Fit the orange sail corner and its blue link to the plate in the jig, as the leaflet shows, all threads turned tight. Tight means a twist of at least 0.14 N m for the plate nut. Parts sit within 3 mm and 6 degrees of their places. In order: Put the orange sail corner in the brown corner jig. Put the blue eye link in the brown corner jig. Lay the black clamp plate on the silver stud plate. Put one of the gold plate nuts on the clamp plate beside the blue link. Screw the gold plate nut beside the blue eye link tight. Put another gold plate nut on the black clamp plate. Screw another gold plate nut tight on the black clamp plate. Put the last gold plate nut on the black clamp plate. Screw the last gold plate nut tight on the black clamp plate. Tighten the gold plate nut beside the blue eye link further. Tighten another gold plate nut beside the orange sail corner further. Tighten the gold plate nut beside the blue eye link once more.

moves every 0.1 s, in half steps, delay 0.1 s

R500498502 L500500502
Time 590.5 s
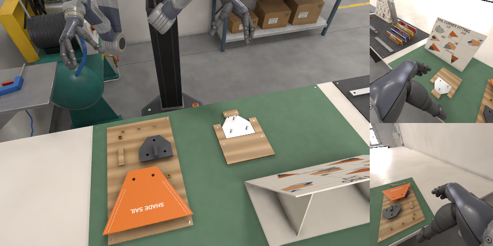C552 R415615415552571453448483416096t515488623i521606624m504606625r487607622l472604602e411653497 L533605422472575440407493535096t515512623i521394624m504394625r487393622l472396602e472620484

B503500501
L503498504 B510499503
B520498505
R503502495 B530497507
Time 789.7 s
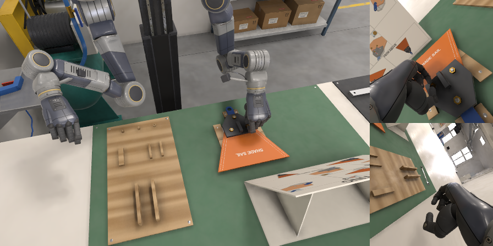C552 R414640346496592461568474432010t518529606i518565608m506543574r490540566l479539559e444650405 L553669379500600500501500600002t518465606i518442608m506455562r490456556l478458551e546662467

L499504504497556507500t500494497i501506497
L499504504496516513500t500501500i500499500
L501504506500470510500t500503500i500498500
L501504506505432505500t500505502i499497500
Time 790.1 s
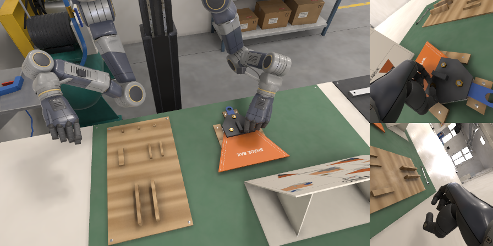C552 R414640346496592461568474432010t518529606i518565608m506543574r490540566l479539559e444650405 L552670378495600499541503591002t518465606i518442608m506455562r490456556l478458551e555659465

L499502504507410503500t500505502i499496500
L499498504506400501500t500497500i500501500m500502512r500503510l501503509
L499496504506402499500t500495497i501504498m500502511r500503509l501503508e471506497
L499498504504414499500t501488494i502511495m500501507r500502506l501502505
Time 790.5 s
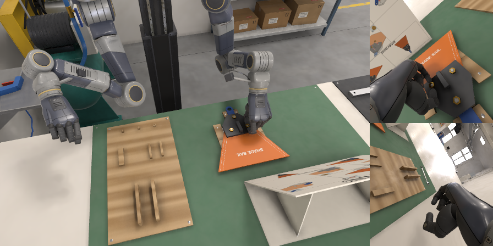C552 R414640346496592461568474432010t518529606i518565608m506543574r490540566l479539559e444650405 L552670379492600499480499598008t518469608i518438608m506455564r490457558l478459552e541663468

L500498502502446500500t500498499i500502499m500500503r500500503l500500502
L500498500502484500500t501494497i501505497m500500499r500500499l500499499
L500498500500530500500t502489495i502510495m500500497r500500497l501499498
L500500500496568499500t502488493i502511494m500500497r500500497
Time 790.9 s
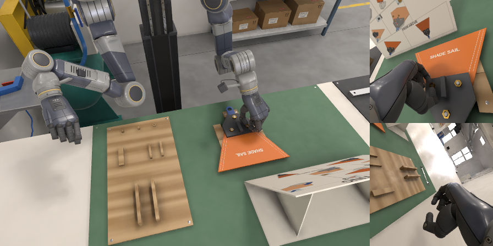C552 R414640346496592461568474432010t518529606i518565608m506543574r490540566l479539559e444650405 L552670379493600498442497582001t517466606i518441607m506457573r490459565l478461558e541663466

L500500500492592500500t501488494m500500497r500500497l501499498e521496512
L500500498492602500500t500490495i502510495m500500497r500500497l500500498
L498500498493600497500t500491496i502509496m500500497l500500498
L498500500494586499500t500494497i501507497
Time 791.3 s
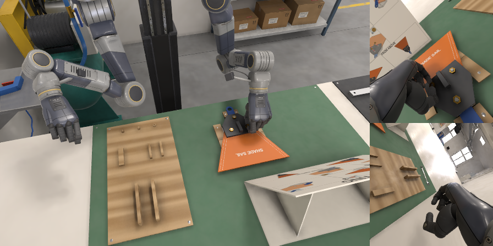C552 R414640346496592461568474432010t518529606i518565608m506543574r490540566l479539559e444650405 L552670379492600499502501600001t518465606i518441607m506457568r490459561l479460555e546662468

L498500502493552507500t500498499i500502499m500500501r500500501l500500501
L501500504494514513500t500501500i499500500m500500502
L501500504502470510500t501503501i500498500
L499500504509432504500t500504500i499497499
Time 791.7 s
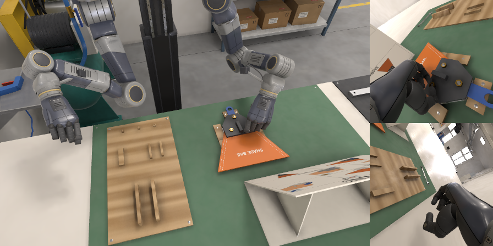C552 R414640346496592461568474432010t518529606i518565608m506543574r490540566l479539559e444650405 L552670378487599498538507592002t518465606i518440608m506457568r490459561l479460555e552660467

L499500504513410504500t500504500i500497499
L499498504513400504500t499498500i500501500m500500506r500500505l500501504
L499498504513404502500t500495499i501505499m500500505r500500504
L499498504510416500500t501487495i502512495m500499501r500500501l500500501e500500490
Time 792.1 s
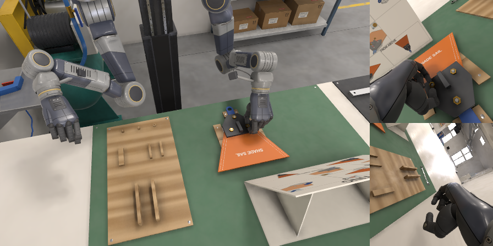C552 R414640346496592461568474432010t518529606i518565608m506543574r490540566l479539559e444650405 L552670379485599497471498596005t518468606i518438607m506457571r490460564l479461557e540664468

L500498502506446499500t500500499i500501500m500499502r500500501l500500501
L500498500502484500500t501494497i501505497m500500499r500500499l501500499
L500498500498530498500t502488494i502510495m500500497r500500497l501500498
L500500500491568498500t502486493i502511493m500500497r500500497
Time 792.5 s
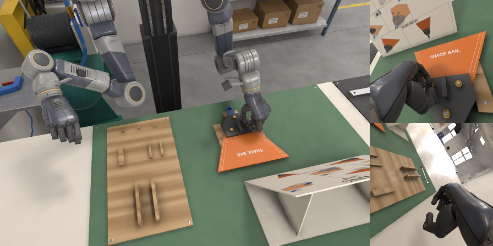C552 R414640346496592461568474432010t518529606i518565608m506543574r490540566l479539559e444650405 L552670379486599497445495584001t517465605i518441607m507457573r490460564l479461558e541664467

L500500498487592498500i502512494m500500497r500500497l501500497
L500500498487602498500t501488494i502511494m500500497r500500497l500500498
L498500498485598497500t502490496i502510495l500500498
L498500500487586496500t501493497i501507496e568476491
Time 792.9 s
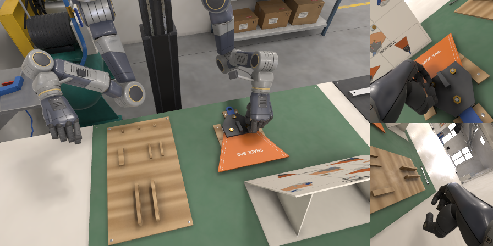C552 R414640346496592461568474432010t518529606i518565608m506543574r490540566l479539559e444650405 L552670379486599498511504599001t517464605i518441607m507456568r491460560l479461555e549661467

L498500500492552500500t500498499i500503499m500500501r500500501l501500500
L496500503498514500500t500501500i500500499m500500502l500500501
L497500505504470501500t500503500i500498500
L499502504511434502500t500505502i500497500r500500501l500500501
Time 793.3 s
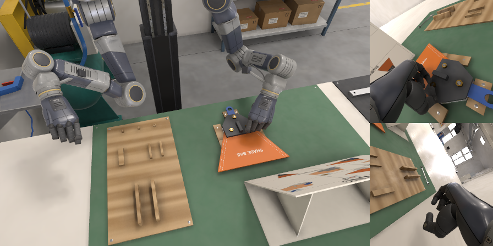C552 R414640346496592461568474432010t518529606i518565608m506543574r490540566l479539559e444650405 L552670378486599498538508592001t517465605i518440608m507456569r491460561l479461555e552660467

L499500504513410502500
L499498504513400502500t500498501i499500500m500500505r499500505l500500504
L499498504513402502500t501495498i501504498m500500504r499500504
L499498504512414500500t501488494i502511495m500500501r499499501l500500501e502500487
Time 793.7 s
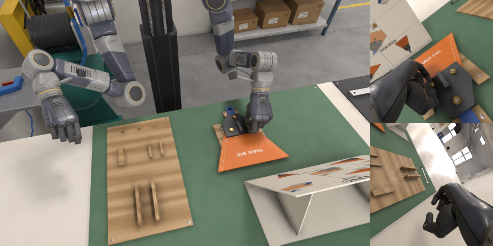C552 R414640346496592461568474432010t518529606i518565608m506543574r490540566l479539559e444650405 L552670379485599497471498596005t517467607i518438608m507457571r490460563l479461557e540664468

L500498502506448499500t500499499i500502500m500500502r500500501l500500501
L500498500502484500500t501493497i501506497m500500499r500500499l501500499
L500500500498530498500t502487493i502511494m500500497r500500497l501500498
L500500500491568498500t502486492m500500497r500500497
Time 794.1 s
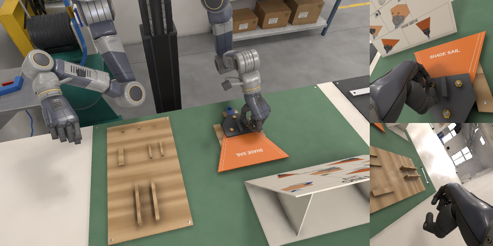C552 R414640346496592461568474432010t518529606i518565608m506543574r490540566l479539559e444650405 L552670379486599497442495582001t517465606i518441607m507457573r490460565l478461558e541663467

L500500498487592498500t502486493i502512494m500500497r500500497l501500497
L500500498485602499500t502488494i502511494m500500497r500500497
L498500498485598499500t502490495i502510495l500500498e570480495
L498500500487586496500t502492496i502509495m500500497r500499497l500500498
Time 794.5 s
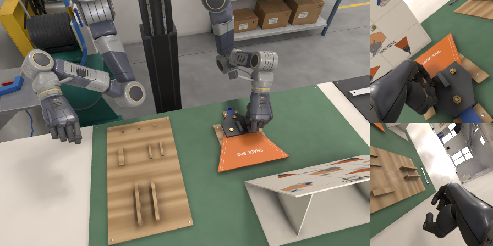C552 R414640346496592461568474432010t518529606i518565608m506543574r490540566l479539559e444650405 L552670379486599498511504599000t517464605i518441608m507456568r490460560l479461555e550661468

L498500500491552498500t502493497i502508496m500500497r500499497l500500498
Lt501494498i501507496m500500497l500499498
Lt501495498i501506496r500499498
Li501506497m500499498l500499499
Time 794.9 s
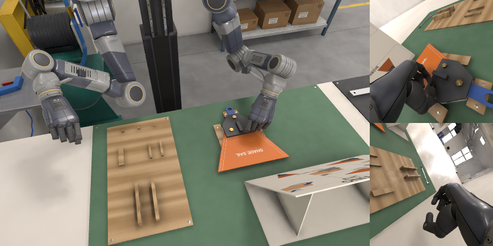C552 R414640346496592461568474432010t518529606i518565608m506543574r490540566l479539559e444650405 L552670378486599497542508590000t517464605i519441608m507456565r490459558l479460553e555659467

Lt501497499i501504498
L496500503500502500500t500499500i500501500m500500501
L496500503500498500500t500501500i500499500m500501501r500501501l500501501
L499502504504466501500t500502500i499498500
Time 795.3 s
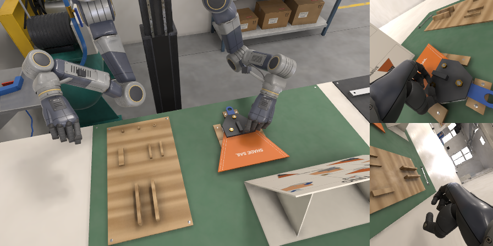C552 R414640346496592461568474432010t518529606i518565608m506543574r490540566l479539559e444650405 L552670378486599497542508590001t517464606i518440608m507456564r490458557l478459552e555659467

L499502504511432502500t500504501i499497500
L499500504513410502500t500504502i499497500
L499498504513400502500t501499501i500501500m499500510r500500508l501501507
L499496504513404502500t501495498i501505498m499500509l501501506
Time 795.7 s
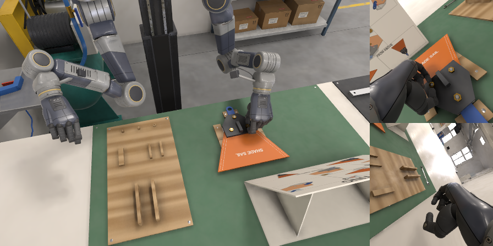C552 R414640346496592461568474432010t518529606i518565608m506543574r490540566l479539559e444650405 L552670379485599498489501599006t517468607i518437608m507457565r490460558l478460553e544663468

L500498502513416502500t500497499i500503500m500499508r500500507l501500506e505500485
L500498502506446501500t501496498i501504498m500499502r500500502l500499501
L500498502502484498500t502490495i502508495m500500498r500500498l500499498
L500500500498530498500t503485492i503513492m500500497
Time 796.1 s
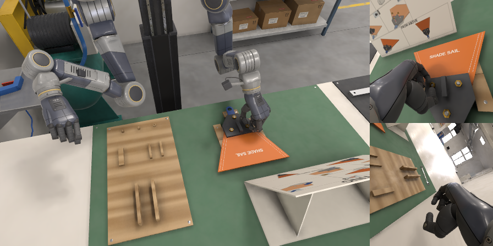C552 R414640346496592461568474432010t518529606i518565608m506543574r490540566l479539559e444650405 L552670380486599496442494581002t517465606i518441607m506456573r490460566l479461559e541663467

L500500498491568498500t502487493i502512494m500500497r500500497l501500497
L500500498487592498500t502487493m500500497r500500497l501499498e524494510
L497500496485602499500t502488494i500511494m500500497l501499498
L498500498485598497500t502490494i502510494m500500497r500500497l500500498
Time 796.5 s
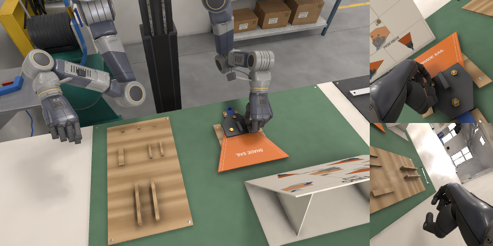C552 R414640346496592461568474432010t518529606i518565608m506543574r490540566l479539559e444650405 L552670379486599498492501600000t517464606i518440607m506456569r490460562l479460556e542663468

L498500498487586496500t501493496i501507496l500500498
L496500501492554500500t500498499i499503498m500500501r500500501l500500501
L496498503498514500500t500501501i499499500m500500502
L496500503504468499500t500502501i499498500
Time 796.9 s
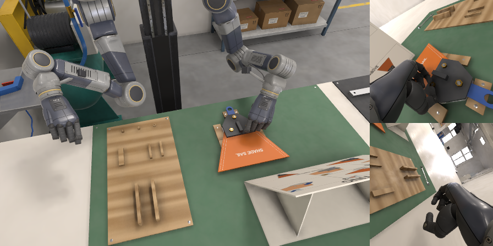C552 R414640346496592461568474432010t518529606i518565608m506543574r490540566l479539559e444650405 L552670378486599498541508591001t517464605i518440607m506457568r491460561l479460555e555659466

L499500504508432500500t500504502i499497500
L499500504513410502500e437520512
L499498504515400503500t500499500i500503500m500500505r500500504l500501504
L501498504513402502500t501494497i501505498m500500504r500500503l500501503
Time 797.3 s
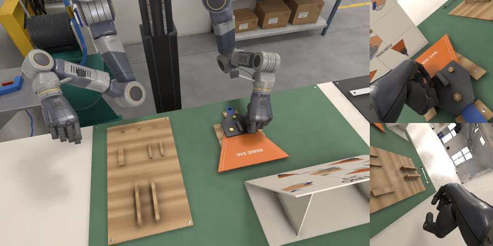C552 R414640346496592461568474432010t518529606i518565608m506543574r490540566l479539559e444650405 L552670379486599498490501600006t517467607i518437607m506456569r491460562l479460556e545662468

L501498504510414500500t502487493i502511495m500500501r499500500l500501501
L500498502506446501500t500499499i500501500m500500502r499500501l500500501
L500498500502484500500t501494497i501506498m500500499r500500499l500500499
L500498500498530498500t502488493i502511494m500500497r500499498l500500498
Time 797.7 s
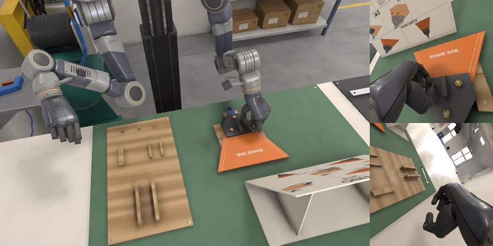C552 R414640346496592461568474432010t518529606i518565608m506543574r490540566l479539559e444650405 L552670380486599497442494581001t517465606i518441607m506457573r490460564l478461558e540663467

L500500498491568498500m500500497r500500497l501499497e507500515
L500500498487592498500t502492496i501507496m500500497r500500497
L498500498485602497500m500500497r500500497l501499498
L498500498485598497500m500500497l500500498
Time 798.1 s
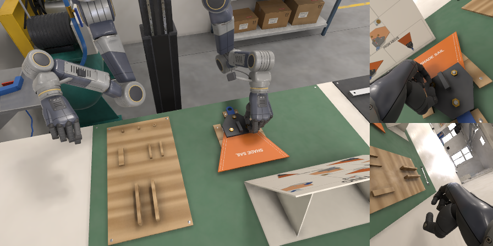C552 R414640346496592461568474432010t518529606i518565608m506543574r490540566l479539559e444650405 L552670379486599498502503600001t517464605i518441607m506457569r490460561l479460555e546662468

L496498501487586498500t501495498i501506497
L496498501492552500500t500498499i500502499m500500501r500500501l500500501
L496500503498514500500t500501500i500499500m500500502
L497500505504470501500t500503501i500498500
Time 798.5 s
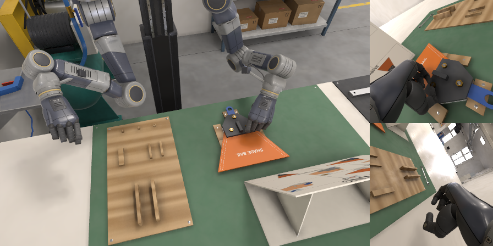C552 R414640346496592461568474432010t518529606i518565608m506543574r490540566l479539559e444650405 L552670378486599498542508591001t517465605i518441607m506457568r490460560l479460555e555659467

L499500504508432500500t500504501i500497500
L499500504513410502500i500497500e437520512
L499498504515400501500t501498500i500500501m500500505r500500505l500501504
L501498504513402502500t501495499i501505499r500500504
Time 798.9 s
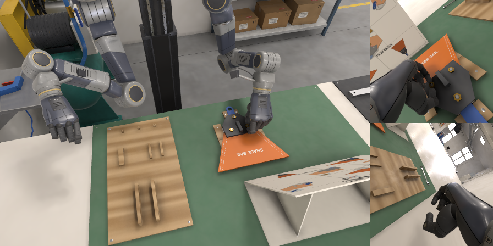C552 R414640346496592461568474432010t518529606i518565608m506543574r490540566l479539559e444650405 L552670379486599498480499598006t517468606i518437608m506457570r490460562l478460556e542663469

L500498502511416502500t500497500i500503500r500500504
L500498502506448501500t500496498i500504497r500500501
L500498500502484500500t501491495i501508495m500500497r500500497l501500498
L500500500498530498500t502487493i502511493r500500497
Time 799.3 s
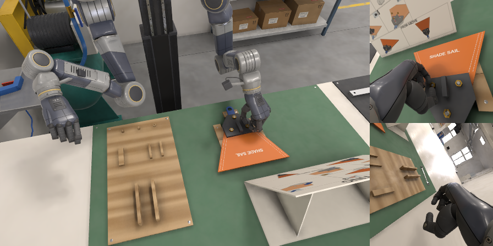C552 R414640346496592461568474432010t518529606i518565608m506543574r490540566l479539559e444650405 L552670380485599497443494582001t517465606i518441607m506457574r490460566l478461559e541663467

L500500498491568498500i502510495m500500497r500500497e505498515
L500500498487592496500t502487494i502511495m500500497r500500497l501500498
L498500498485602497500t503488494m500500497l501500498
L498500498485598499500t503490495i502510495m500500497r500500497l501500498
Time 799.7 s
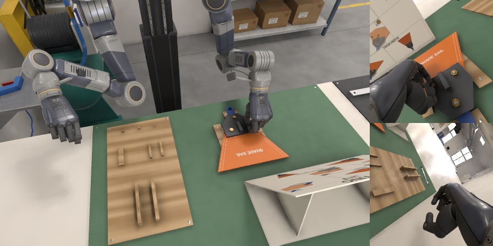C552 R414640346496592461568474432010t518529606i518565608m506543574r490540566l479539559e444650405 L552670379486599498492501600000t516464605i518441607m507457569r490460562l479461556e543663469

L498500500487586498500t502493496i502507496l500500499
L496500501491552498500t500498499i500503499m500500501r500500501l500500501
L496500503498514498500t499501500i500499500m500500502
L497500505504470501500t499502501i499498500e480510510
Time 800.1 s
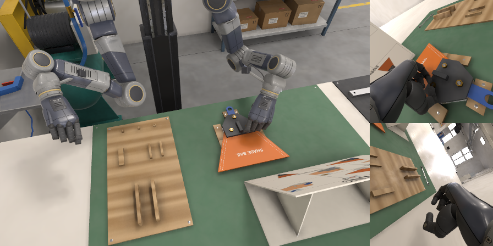C552 R414640346496592461568474432010t518529606i518565608m506543574r490540566l479539559e444650405 L552670378486599497541508591001t517464605i518441607m507457568r490460561l479461556e555659467

L499502504511432502500t500504502i500496500
L499500504513410502500
L499498504513400502500t501499500i500500501m500500505r500500505l500500503
L499498504513402502500t502493497i501506498m500500504r500500503
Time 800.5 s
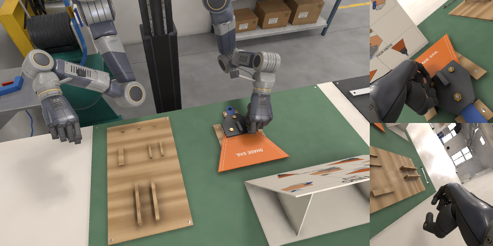C552 R414640346496592461568474432010t518529606i518565608m506543574r490540566l479539559e444650405 L552670379486599498490501599006t516468607i518437607m507457569r490460562l479461556e546662469

L499498504511414502500t501497499i500503500m500500504r500500504
L500498502506448501500t501496498i500504498m500499501r500500501
L500498500502486500500t502490495i502509495m500500498r500499498l500500498
L500500500498530498500t503484491i503514492m500500497r500500497
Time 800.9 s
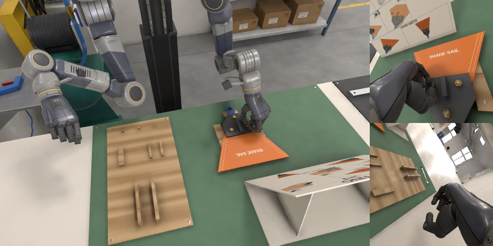C552 R414640346496592461568474432010t518529606i518565608m506543574r490540566l479539559e444650405 L552670380485599497443494582001t517465606i518441607m507456573r491460565l479461559e541663467

L500500498491568498500t502485492i502512493m500500497l501500497e509498515
L500500498487592496500m500500497r499500497l501499498
L500500498485600497500t502488493i502511494m500500497l501499498
L498500498485598497500t502490495i502510495m500500497r500500497l500500498
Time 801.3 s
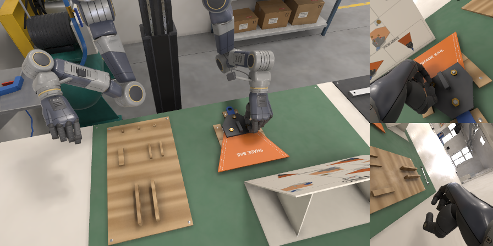C552 R414640346496592461568474432010t518529606i518565608m506543574r490540566l479539559e444650405 L552670379486599498502503600000t517463605i518440608m507457569r490459562l479460556e546662469

L498500498487586498500t502493496i502507496r500500498l500500498
L498500500492552500500t500498499i500503499m500500501r500500501l501500500
L496500501498514498500t500501500i500499500m500500502l500500501
L496500503504470499500t499503501i499498500
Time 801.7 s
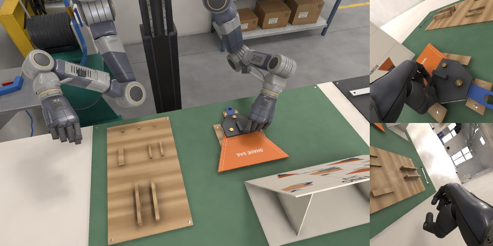C552 R414640346496592461568474432010t518529606i518565608m506543574r490540566l479539559e444650405 L552670378486599497541508591001t517464605i518440608m507457569r490460561l479460555e556659467

L497500505509432502500t500504502i500496500l500500501
L499500504513410502500e437520512
L499498504515400501500t501499500i500503500m499500505r500500504l500501504
L501498504513402502500t501494497i501506498m500500504r500500503l500501503
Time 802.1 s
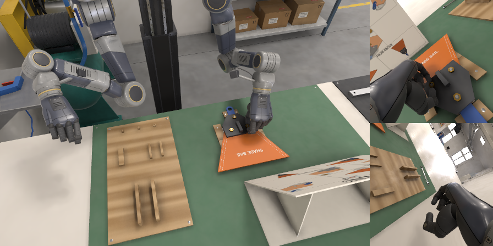C552 R414640346496592461568474432010t518529606i518565608m506543574r490540566l479539559e444650405 L552670379486599498480499598005t517467607i518437608m507457570r490460563l479460556e543663469

L501498504511416502500t500498499i500503500m500500504r500500504l500501503
L500498502506448501500t501496498i501503498m500500501r500500501
L500498500502484500500t502490495i502508495m500500498r500500498l501499498
L500500500498530498500t502489495i502509495m500500497
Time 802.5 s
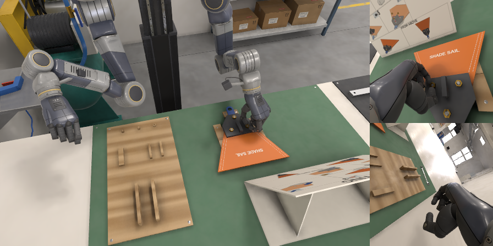C552 R414640346496592461568474432010t518529606i518565608m506543574r490540566l479539559e444650405 L552670380486599497442494582001t517465606i519441607m506457573r490460565l478461559e541663467

L500500498491568498500t502488494i501509495m500500497r500500497e507500515
L500500498487592498500t502488494i501510495m500500497r500500497l500500498
L498500498485602497500m500500497l500500498
L498500498485598497500t502489495i502510495m500500497r500500497l500500498
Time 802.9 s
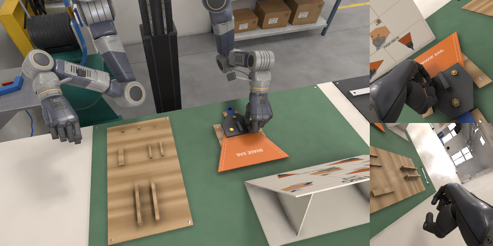C552 R414640346496592461568474432010t518529606i518565608m506543574r490540566l479539559e444650405 L552670379486599498502503600000t517464606i518441607m507457569r490460562l479460556e547662469

L498500498487586498500t502491495i502509495m500500497r500500497l501499498
L498500500492552500500t502492496i502508496m500500497l500499498
Lt502493497i501507496m500500497r500499497l500499498
L496500503t502494497m500500497l500500498
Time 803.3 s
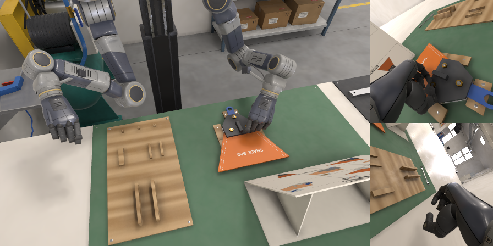C552 R414640346496592461568474432010t518529606i518565608m506543574r490540566l479539559e444650405 L553670378486599497542509591000t517464605i519440608m507457566r490460559l479459553e556659467

Lt502495498i501506497m500499498l500499498
L496500503500500500500t501496498i501504497
L496500503500502500500t500499499i500502499m500500501l500500501
L496502503502496500500t500501500i500499500r500500501
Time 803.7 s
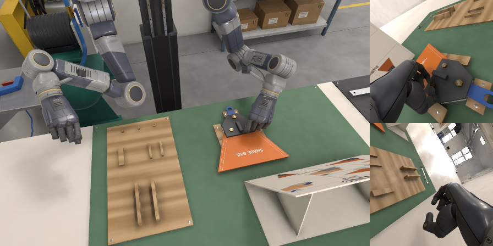C552 R414640346496592461568474432010t518529606i518565608m506543574r490540566l479539559e444650405 L552670379486599497542509590001t517464605i518440607m507456564r490459557l478458551e556659467

L496502503506466499500t500502500i500498500
L496500503508434500500t500504502i499496500e448520514
L499500504511410502500t500503500
L501498504515400501500t501500501i500503501m500500510r500501508l501502507
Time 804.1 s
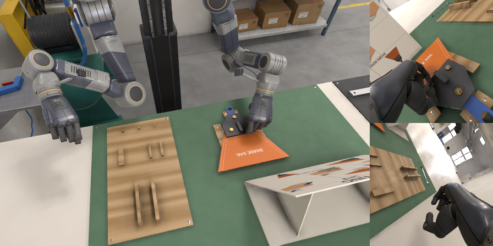C552 R414640346496592461568474432010t518529606i518565608m506543574r490540566l479539559e444650405 L552671379486599498509504600005t517467606i518437607m507456565r490459558l478459553e550661469

L499498504515402501500t502493497i501506498m500500508r500501507l501502506
L501498504511414502500t501497500i500502500m500500508r500500507l500501506
L500498502506446501500t501497498i501503498m500499502r500500502l500500501
L500498500502484500500t502491495i502509495m500500498r500499498l500500498
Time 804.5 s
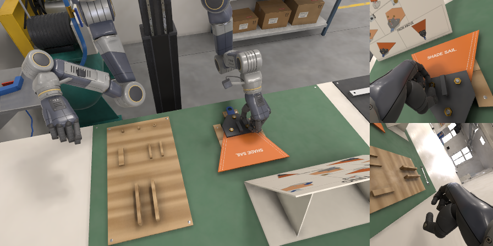C552 R414640346496592461568474432010t518529606i518565608m506543574r490540566l479539559e444650405 L552670379485599497445494583002t517465606i518440607m507457573r490460566l479461559e541663467

L502500500496530499500t502484491i503515491r500500497
L502500500491568498500t502485492i502513493m500500497e505498517
L500500498489592496500t502486493m500500497r500500497l501499497
L500500498485602497500t502487494i502512494m500500497
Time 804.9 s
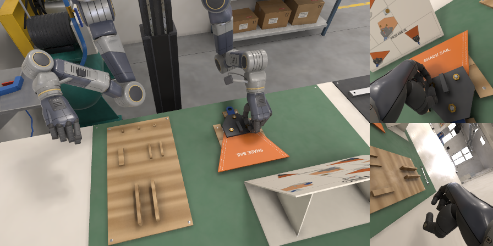C552 R414640346496592461568474432010t518529606i518565608m506543574r490540566l479539559e444650405 L552670379486599498473498596001t517464605i518441607m507457571r490460563l479461557e542663468

L500500498485598499500t502489494i502511494m500500497r500500497
L498500498487586498500t501492497i501508496l500500499
L496500501491552498500t500498499i499503498m500500501r500500501l500500501
L498500502498514498500t500501500i500499500
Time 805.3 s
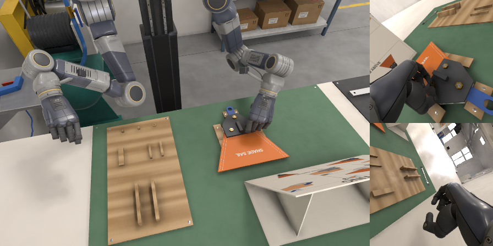C552 R414640346496592461568474432010t518529606i518565608m506543574r490540566l479539559e444650405 L552670378486599497541508591001t518464605i518441608m507457568r491460560l479460554e556659467

L498502502504470501500t500503500i500498500
L499502504509432502500t500505502i500496500e448520514
L497500505513410502500
L499498504515400501500t500498501i500503500m500500505r499500504l500501504
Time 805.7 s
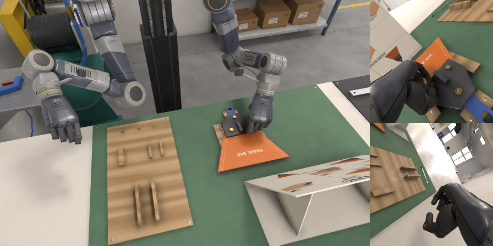C552 R414640346496592461568474432010t518529606i518565608m506543574r490540566l479539559e444650405 L552671379486599498499502600006t517468607i518437608m507457569r491459562l479460556e546662469

L499498504513402502500t501493497i501507498m500500504r499500503l500501503
L501498504511414502500t500496499i500503500m500500504r500500504l500501503
L500498502506448501500t501495497i501504498r500500501
L500498500502486500500t502489494i502509494m500500498r500500498l500499498
